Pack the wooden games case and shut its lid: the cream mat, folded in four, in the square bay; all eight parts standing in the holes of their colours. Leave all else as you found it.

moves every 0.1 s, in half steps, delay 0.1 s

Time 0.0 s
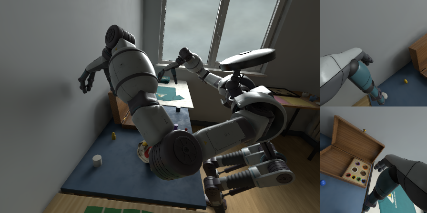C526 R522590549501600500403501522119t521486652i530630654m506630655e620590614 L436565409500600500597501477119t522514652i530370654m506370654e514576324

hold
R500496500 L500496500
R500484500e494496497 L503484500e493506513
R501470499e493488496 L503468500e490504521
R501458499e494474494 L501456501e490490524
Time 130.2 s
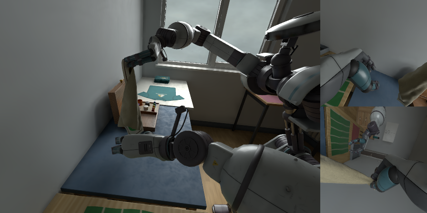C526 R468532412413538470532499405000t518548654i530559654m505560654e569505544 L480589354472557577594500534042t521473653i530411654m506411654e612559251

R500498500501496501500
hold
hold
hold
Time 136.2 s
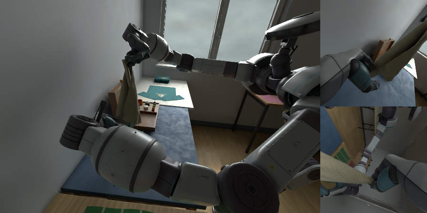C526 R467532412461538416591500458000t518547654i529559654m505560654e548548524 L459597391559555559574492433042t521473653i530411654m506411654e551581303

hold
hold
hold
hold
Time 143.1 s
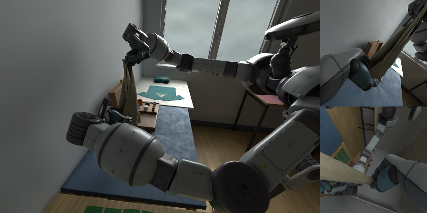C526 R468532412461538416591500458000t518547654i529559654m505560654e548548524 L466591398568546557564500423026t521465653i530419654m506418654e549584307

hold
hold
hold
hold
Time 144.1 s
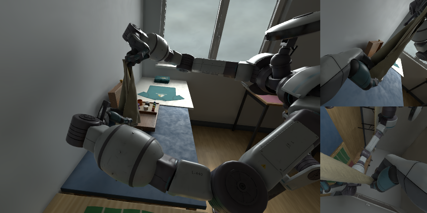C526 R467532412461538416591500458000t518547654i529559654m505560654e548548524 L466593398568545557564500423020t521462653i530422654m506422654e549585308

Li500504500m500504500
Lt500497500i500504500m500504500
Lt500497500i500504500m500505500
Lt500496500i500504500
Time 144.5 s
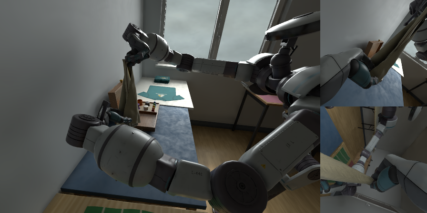C526 R468532412461538416591500458000t518547654i529559654m505560654e548548524 L466593398568546557564500423013t522459653i530426654m506426654e549585308

Li500505500m500505500
Lt500496500i500505500m500505500
Lt500496500i500505500m500505500
Li500505500m500505500
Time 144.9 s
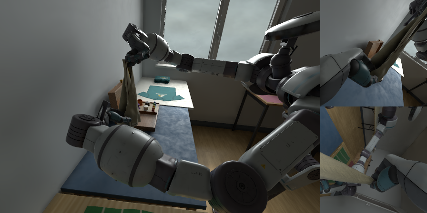C526 R467532412461538416591500458000t518547654i529559654m505560654e548548524 L466593398568546557564500423003t522455653i530431655m506431654e549585308

Lt499496500i500505500m500505500
Lt500495500i500506499m500505500
hold
Lt500497499i500504499m500501500
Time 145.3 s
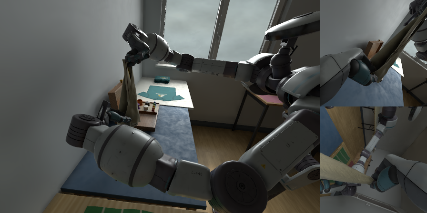C526 R467532412461538416591500458000t518547654i529559654m505560654e548548524 L466593398568546557564500423000t521453654i530435656m506437655e549585308

Lt501490497i500509497m500503498
Lt502484494i499513495m500505497
Lt502479493i499515494m501506497
Lt502480493
hold
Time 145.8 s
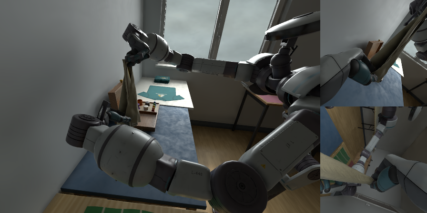C526 R467532412461538416591500458000t518547654i529559654m505560654e548548524 L466593398568546557564500423000t521452654i530436655m506440654e549585308

hold
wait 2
R503500500503508497500 L503498497497498503500
R507500502507518493500 L507496493494496506500
R513500502510526488500 L512494489493494507500
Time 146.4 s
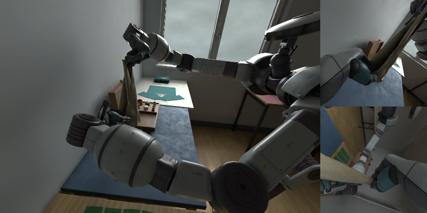C526 R467532412458539418589499454000t518547654i529559654m505560654e548547525 L466593398567547557565500424000t522452654i531436655m506440654e550585307

R516500502513530485500 L514494486490494507500
R516502502512532483500 L513492488488494508500
R513502502512532483500e523460536 L512492486488494508500
R513504502512532483500 L512494486490494510500
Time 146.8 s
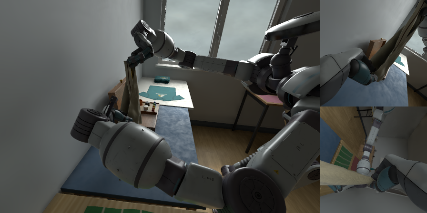C526 R470533413446553434574494434000t518547654i529559654m505560654e554541534 L469592395561556556569497427000t522452654i531436655m506440654e554582299

R513502502513532485500 L512494486490492510500
R511504500515532483500 L512494486490492507500
R513500499512532483500 L512492486490494507500
R511502500512532483500e518434513 L512492486488494508500
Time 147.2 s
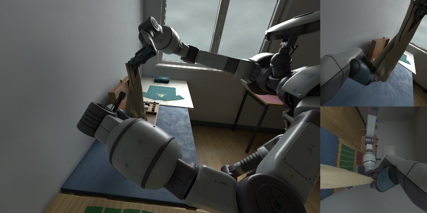C526 R472534414440563451559493419000t519547654i529560654m505560655e557533537 L471591393556562555572496431000t522452654i531436655m506440654e557580294

R510504502512532483500 L513494488488494508500e518482469
R511502500513532482500 L513494488488492508500
R513500499512534483500 L513490485490492510500
R514508500510534482500 L516492485488494508500
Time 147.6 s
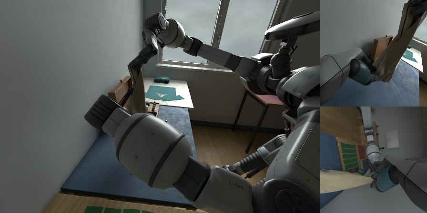C526 R474535415440575474534495406000t519547654i529560654m505561655e561516539 L473589389548571552576496435000t522452654i531436655m506440654e561576286

R516508502506532480500 L519490485488494508500
R515510505503532480500 L520490486488492508500
R518512508499534482500 L524490485488492508500
R522512506495534480500e522458506 L526488484488494508500
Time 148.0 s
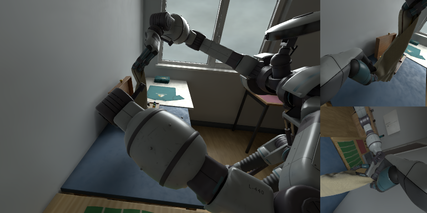C526 R478538417446584490511494401000t519547654i529560654m505561655e564507538 L477588386541578548580495440000t522452654i531436655m506440654e566572280

R525512506492532480500 L529486484488494508500
R525514509489530480500 L530486482488494508500
R524518510489530480500 L532486484488494508500
R525518512488532478500 L530486485488494508500
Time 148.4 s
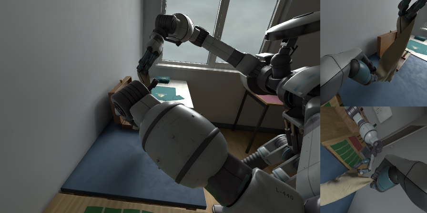C526 R483541418456589494490488401000t519547654i529560654m505561655e567502540 L482586383535583544582495444000t522452654i531436655m506440654e570569276

R525516509486532480500e524476513 L530484485488492508500
R527518511488530481500e525474512 L530484482488492508500
R527514511488530481500 L532484481490494510500e529472472
R527516511488532481500 L533488482488494508500
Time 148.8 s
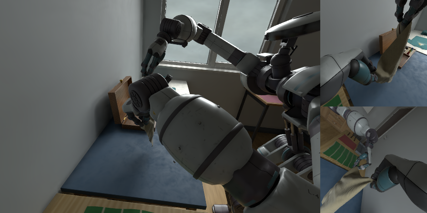C526 R489545421469595494463482409000t519547654i529560654m505560655e574496544 L489583379526589538586496449000t522452654i531436655m506440654e578563268

R527518511488532481500 L532486484488494508500
R528520512488532481500 L533486485490494507500
R532522514489532483500 L536484483488492508500
R539520512490534484500e522488515 L539482483487492510500
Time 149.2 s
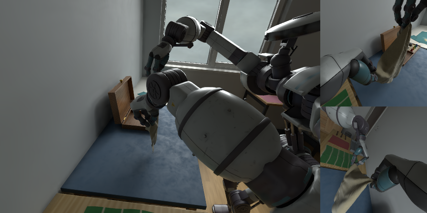C526 R495549423479597492444481420000t520547654i529561654m505560655e577494545 L495580376520592532588497453000t522452654i531436655m506440654e582560265

R548522513493536484500e515504519 L544478483487492510500
R552522514496536487500e509520524 L550478483487492510500
R556526516496538490500e509518521 L553478483484492510500
R560528517499538493500 L554476484484492510500
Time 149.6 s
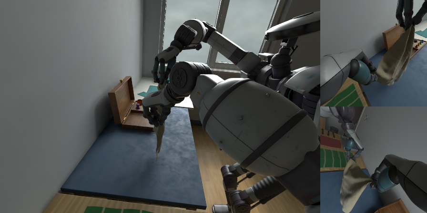C526 R505553425486599491424484437000t520547654i529561654m505560655e580494549 L504576371511596524591500459000t522452654i531436655m506440654e590556260

R566528517502538493500e508502509 L557474484484492510500
R570528516502538493500e501512507 L561474483486490511500
R572530515503538494500 L563474485486490511500
R570530516504538493500 L560474485483490511500
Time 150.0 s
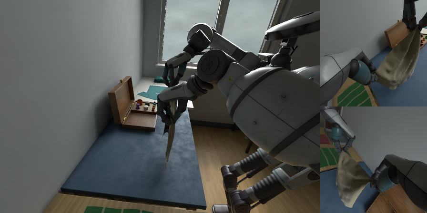C526 R521560429489599495408488464000t520547654i529561654m505560655e582497553 L517571367500599513594504466000t522451654i531436655m506440654e599550255

R569528514504538493500 L557476484484492510500m500504498
R559526513504532493500e486492483 L548480487486494508500
R545520510504524496500e480510488 L537484490489494505500
R522512506503514497500e485510493 L520492495
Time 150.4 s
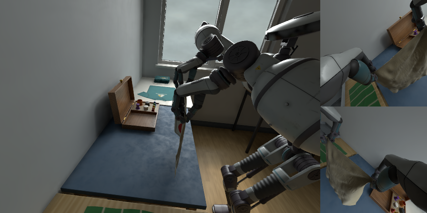C526 R533565432492600498401492485000t520548654i529561654m505560655e581496550 L528566364493600503595508471000t522451654i531436655m506440654e603547253

R506506503e492504494
hold
hold
hold
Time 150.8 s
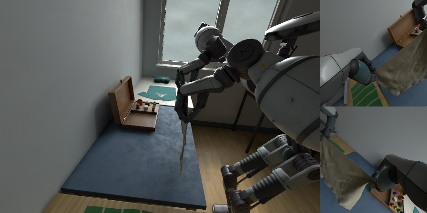C526 R534566433492600499401492488000t520548654i529561654m505560655e580496550 L528566364493600502595507471000t522451654i531436655m506440654e603547253

hold
hold
hold
R500500500
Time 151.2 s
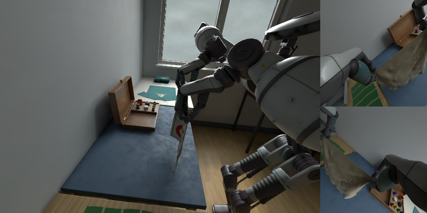C526 R534566433492600500401492488000t520548654i529561654m505560655e579496550 L528566364494600502595507471000t522451654i531436655m506440654e602547253

hold
hold
hold
hold
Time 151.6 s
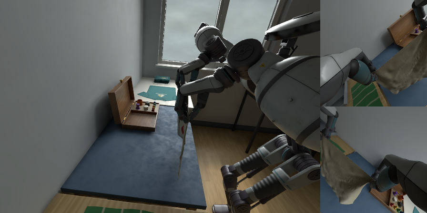C526 R534566433492600500401492488000t520548654i529561654m505560655e579496550 L528566364494600502595507471000t522451654i531436655m506440654e602547253

hold
hold
hold
hold
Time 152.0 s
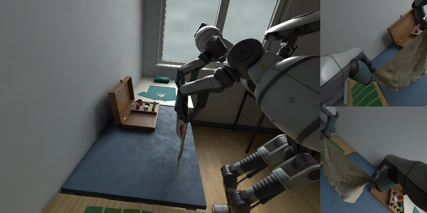C526 R534566433492600500401492488000t520548654i529561654m505560655e579496550 L528566364494600502595507471000t522451654i531436655m506440654e602547253

hold
hold
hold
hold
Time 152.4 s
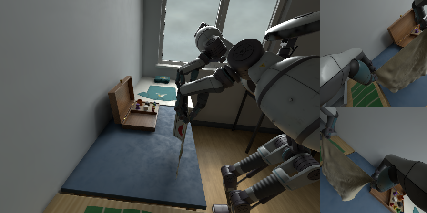C526 R534566433492600500401492488000t520548654i529561654m505560655e579496550 L528566364494600502595507471000t522451654i531436655m506440654e602547253

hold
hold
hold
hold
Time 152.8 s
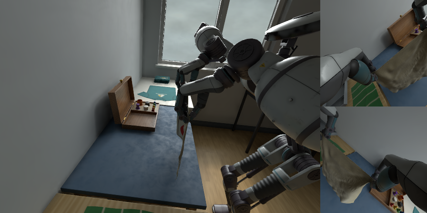C526 R534566433492600500401492488000t520548654i529561654m505560655e579496550 L528566364494600502595507471000t522451654i531436655m506440654e602547253

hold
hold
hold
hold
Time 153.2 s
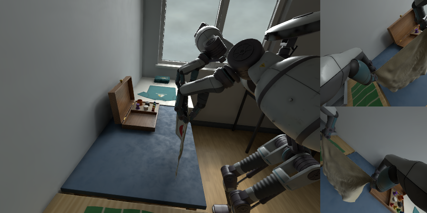C526 R534566433492600500401492488000t520548654i529561654m505560655e579496550 L528566364494600502595507471000t522451654i531436655m506440654e602547253

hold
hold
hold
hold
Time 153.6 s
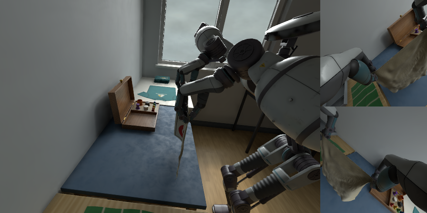C526 R534566433492600500401492488000t520548654i529561654m505560655e579496550 L528566364494600502595507471000t522451654i531436655m506440654e602547253

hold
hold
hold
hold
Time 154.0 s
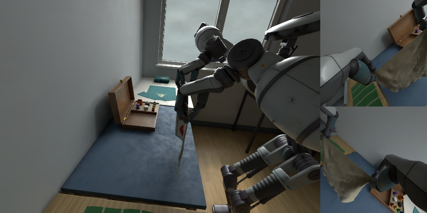C526 R534566433492600500401492488000t520548654i529561654m505560655e579496550 L528566364494600502595507471000t522451654i531436655m506440654e602547253

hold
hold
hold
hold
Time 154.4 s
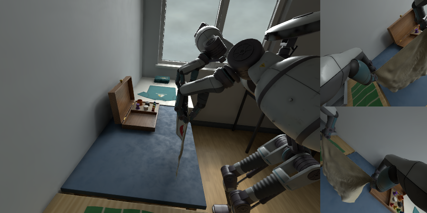C526 R534566433492600500401492488000t520548654i529561654m505560655e579496550 L528566364494600502595507471000t522451654i531436655m506440654e602547253

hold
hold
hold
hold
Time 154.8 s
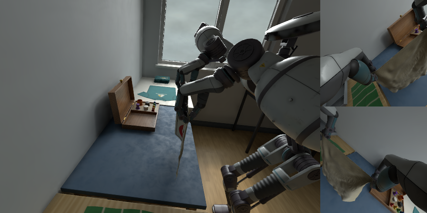C526 R534566433492600500401492488000t520548654i529561654m505560655e579496550 L528566364494600502595507471000t522451654i531436655m506440654e602547253

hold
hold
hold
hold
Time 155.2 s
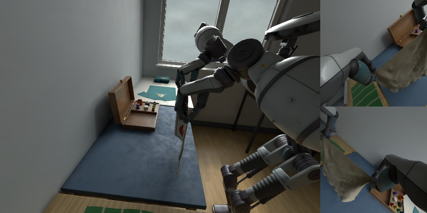C526 R534566433492600500401492488000t520548654i529561654m505560655e579496550 L528566364494600502595507471000t522451654i531436655m506440654e602547253

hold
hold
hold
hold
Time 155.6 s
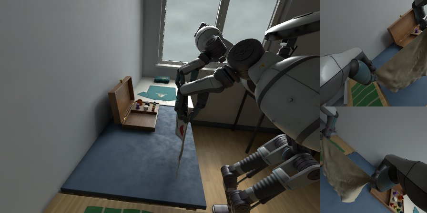C526 R534566433492600500401492488000t520548654i529561654m505560655e579496550 L528566364494600502595507471000t522451654i531436655m506440654e602547253

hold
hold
R484524501 L484522501501500501500
R467548503499500501500 L467548503501500504500
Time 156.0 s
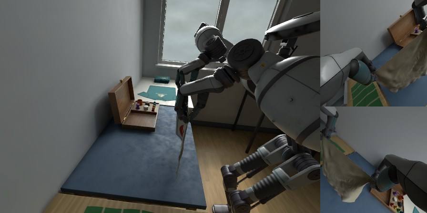C526 R533567433492600500401492488000t520548654i529561654m505560655e579497549 L527567364493600502595507471000t522451654i531436655m506440654e602547253

R446570504498500504500e473546501 L446570504501500507500
R431576505497500508500e473548498 L433576505503500509500
R425578505497500511500 L425578505504500510500
R422574508497500514500 L421574507504500513500
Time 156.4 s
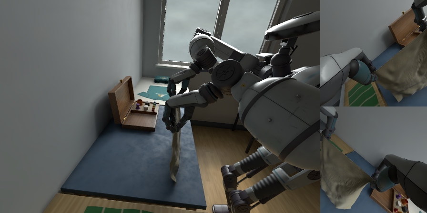C526 R522580433489599499401489488000t520548654i529561654m505560655e574504549 L516580365489599504595511471000t522451654i531436655m506440654e601551254

R421570507498500516500e475558497 L419572508502500514500e478530512
R419570508498500516500e475556494 L419570508504500516500
R418570506498500516500e475554491 L418570506504500516500
R416572508497500514500e476564492 L419572505504500516500
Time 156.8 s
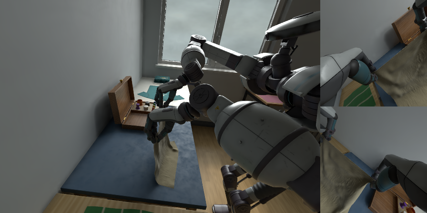C526 R503597435479598498403479488000t520547654i529561654m505560655e567519548 L497597367479598506593522471000t522451654i531436655m506441654e595560258

R416568508495500515500e476560492 L418572506505500514500
R416568508497500517500 L416570508505500514500
R414564508498500516500e478562485 L414566508505500514500
R408554508497500514500e481550485 L408554508504500516500
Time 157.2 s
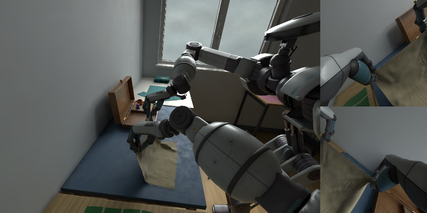C526 R485611437469595497406469488000t520547654i529561654m505560655e563531545 L479611368471595509591531472000t522452654i531436655m506441654e589569263

R401544509497500511500e478540477 L402546507504500513500
R398536509498500510500e477536473 L398536509503500511500
R394528510498500510500e478532474 L394528507503500509500
R394524510497500508500e477530470 L394524510503500509500
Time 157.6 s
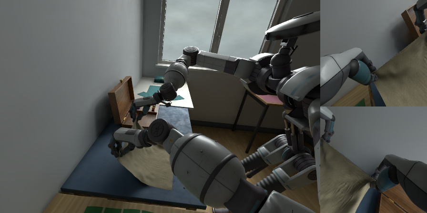C526 R467618438464593496407464488000t520547654i529561654m505560654e559536542 L461618370465593511589537472000t522452654i531436655m506441654e582575269

R396528510497502511500e477536470 L396528510503500509500
R409520506497502514500e480538470 L411522508504498513500
R483518502497500514500e500542500 L482516501504498516500
R560502496497500517500e522538532 L558502494505500517500
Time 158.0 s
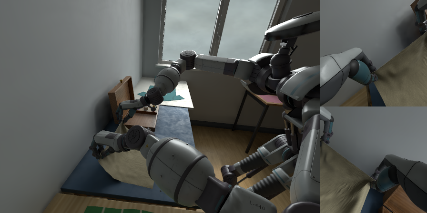C526 R448624440457590495410457489000t520547654i529561654m505560654e555544536 L442624371459590513586543474000t522452654i531436655m506441654e573582278

R609502493498500516500e531538545 L609502490502500514500
R615502490497500511500e529530539 L618504490503500511500
R608518491498500504500e525524532 L611520491
R598532493e521526525 L599532491
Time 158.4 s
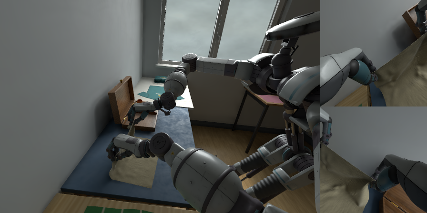C526 R468625438450587494414450490000t520547654i529561654m505560654e559549542 L462625370452586514582550475000t522452654i531436655m506441654e585585270

R582526494500500500500e515522516 L582526494
R567518495e511518512 L565520496
R538510497e506510506 L538510497
R513504499
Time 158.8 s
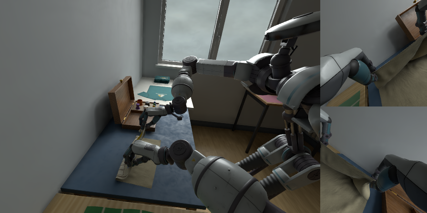C526 R484630437450586494414450490000t520547654i529561654m505560654e563554546 L478630368452586515582551475000t522452654i531436655m506441654e597584263

hold
hold
hold
hold
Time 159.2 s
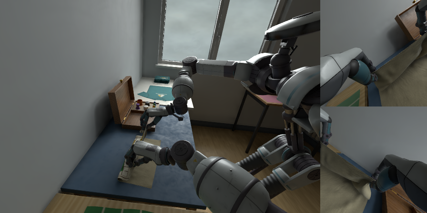C526 R484630437451587494414450490000t520547654i529561654m505560654e563555546 L478630368452586515583550475000t522452654i531436655m506441654e598584263

hold
hold
hold
hold
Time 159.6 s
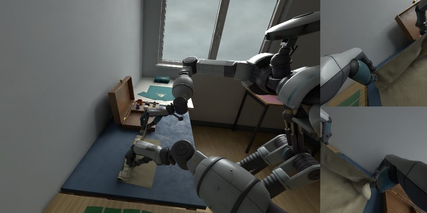C526 R485630437450587494414450490000t520547654i529561654m505560654e563555546 L479630368452586515583550475000t522452654i531436655m506441654e598584263

R521516496500502508500 L517518495504502507500
R545534493498504516500e504552496 L534536492505504514500
R561552489498506521500e503570492 L550552489507504519500
R563550487497506523500e503574486 L553550491507504521500
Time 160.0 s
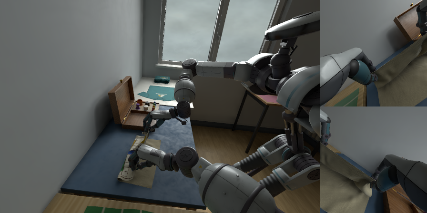C526 R490635436445583494417444491000t520547654i529561654m505560654e564560546 L483634367447583517579556475000t522452654i531436655m506441654e602586261

R564552489497504523500e507576485 L555552491507504521500
R560546490497502520500e509568486 L554548493507504519500
R554538493498502516500t503512496i500495498m501501499e509556486 L551540493507502516500t501488496i499507497m500498500
R545534493498500513500t502500498i500508500m500511500e507548487 L545534495505502511500t500501498i499495499m500488500
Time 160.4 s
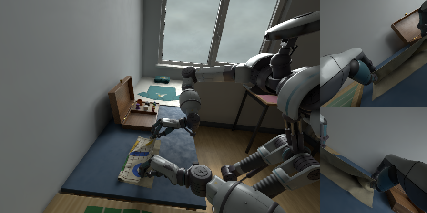C526 R502644434433574494426433494000t520547654i529561654m505560654e565574544 L493644365437574522570567475000t522452654i531436655m506441653e616593260

R527520494500500508500t501491499i500516500m500515500e503528492 L526518498503500509500t499510499i499487500m500484501
Rt502490500i500517500m500513500 L510510499t500512500i500484501m500486500
Rt501490501i500513500m500510501 Lt500511501i500488500m500490501
R499500501t500496500i500505500 Lt500504500i500496499
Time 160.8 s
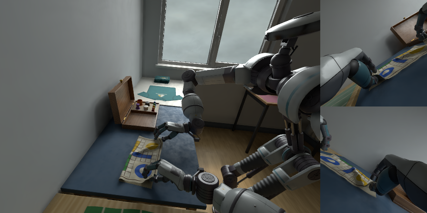C526 R507647433429571494430429494016t521539653i530576655m506575654e566580542 L498647365433570523566571477017t521461653i530422656m506425654e622597260

Rt500499500 Li500501499m500498501
Ri500499500 Lt500499500
hold
hold
R520496506 L517494492500500497500
